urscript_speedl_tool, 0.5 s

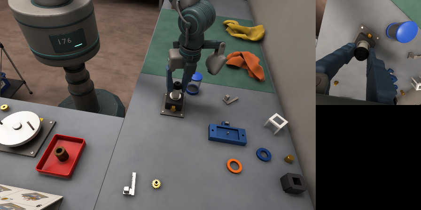R 115 489 495, 0 100 0, 99 0 12, 33. Camera 1390, 5 77 64, 100 -6 0

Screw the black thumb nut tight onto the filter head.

speedl(in_tool([-0.029, -0.019, 0.000, 0.01, 0.01, 2.21]), a=5)
rq_move(179)
